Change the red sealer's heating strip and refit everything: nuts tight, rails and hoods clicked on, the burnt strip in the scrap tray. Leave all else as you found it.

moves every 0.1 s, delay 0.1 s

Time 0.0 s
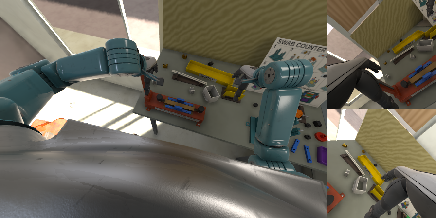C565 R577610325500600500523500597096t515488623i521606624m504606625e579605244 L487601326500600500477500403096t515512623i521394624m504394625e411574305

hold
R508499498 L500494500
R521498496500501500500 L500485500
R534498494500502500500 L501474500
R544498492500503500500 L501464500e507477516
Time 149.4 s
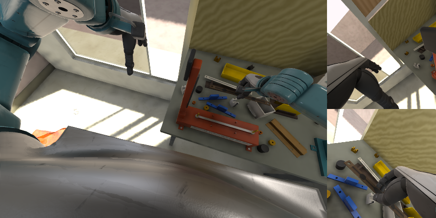C565 R584615321500600500533500594015t516531625i523562626m506561625e624566242 L481566320500600500477500403096t515512623i521394624m504394625e411549313

R538499536500503500500
R538502536500503500500
R538506536500503499500
R537511535500503499500
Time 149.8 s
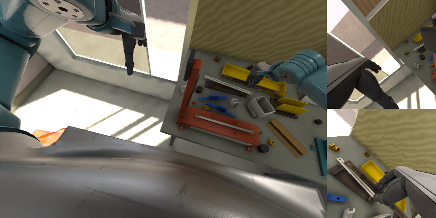C565 R600615336500600499537501593015t516531625i523562626m506561625e623565247 L481566320500600500477500403096t515512623i521394624m504394625e411549313

R536516534501503499500t499504498m500498499e487501523
R534521533501504499500
R529522528
R522520522500503499500
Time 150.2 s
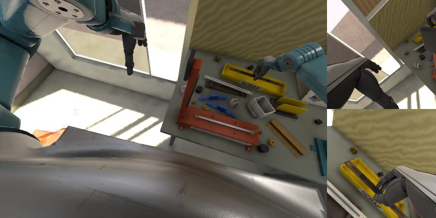C565 R615622350500600498542501591015t515531624i523562626m506561625e617565257 L481566320500600500477500403096t515512623i521394624m504394625e411549313

R515515514
R508510508501502500500
R504505504
hold
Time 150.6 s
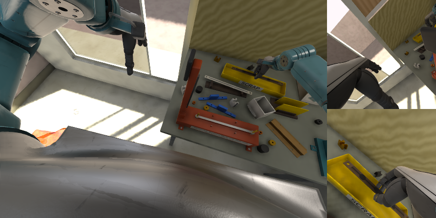C565 R622628357500600498545501589015t515531624i523562626m506561625e610567264 L481566320500600500477500403096t515512623i521394624m504394625e411548313

R500500500500500499500
hold
hold
R500506497505498504500
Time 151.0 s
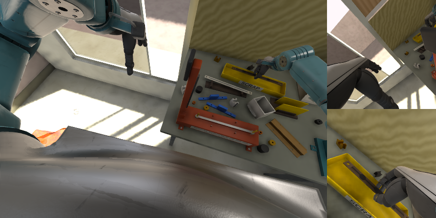C565 R623629358501600499545501589015t515531624i523562626m506561625e610567265 L481566320500600500477500403096t515512623i521394624m504394625e411549313

R500512495510495507500
R500519495508496505500
R500521499
R499517500
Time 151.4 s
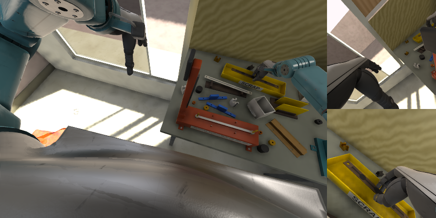C565 R622633357494600508541495591015t515531624i523562626m506561625e612570260 L481566320500600500477500403096t515512623i521394624m504394625e411549314

R499509500
R501504500
hold
hold
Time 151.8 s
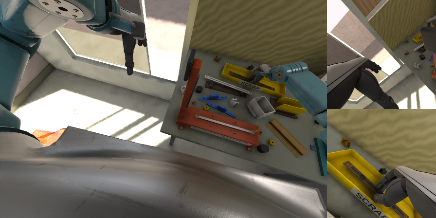C565 R622638357494599508541495591015t515531624i523562626m506561625e610572261 L481566320500600500477500403096t515512623i521394624m504394625e411549314

hold
Rt500503500
Rt500501500i500499500m500499500
Rt500499500i500501500m500501500
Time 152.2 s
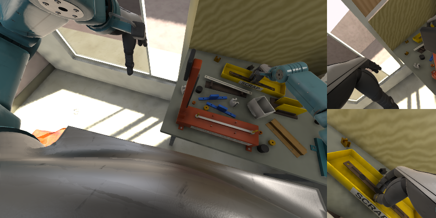C565 R623638357494599508541495591015t515531624i523562626m506561625e610572261 L481566320500600500477500403096t515512623i521394624m504394625e411549313

Rt500498500i500502500m500502500
Rt500497500i500502500m500502500
Ri500502500m500502500
Rt500497500
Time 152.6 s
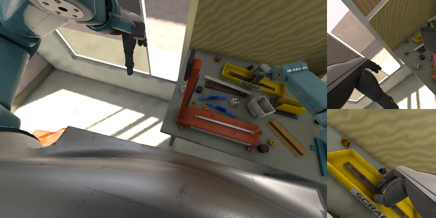C565 R623638357494600508541495591018t515530624i524564626m506563625e610572261 L481566320500600500477500403096t515512623i521394624m504394625e411549313

Rt500497500
R500499500
R500494500t500497500m500501500
R498486499
R489476498499501499500t500500501i500501500m500502500
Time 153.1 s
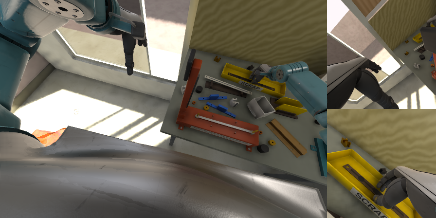C565 R622637356494600508541495591021t515528624i524565626m506564625e610572260 L481566320500600500477500403096t515512623i521394624m504394625e411549313

R478471496498501499500
R464476493498501499500e508493495
R453486490497502498500t500501500
R448495488497502498500
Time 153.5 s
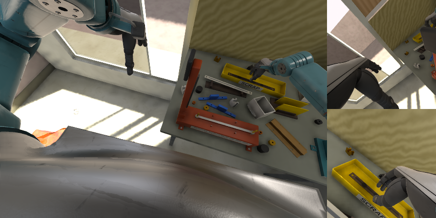C565 R613627355496600506542496591023t515528625i524566626m506566625e614569258 L481566320500600500477500403096t515512623i521394624m504394625e411549313

R447501489497501499500
R455506491497501499500
R464510493497501499500
R478512495498501499500
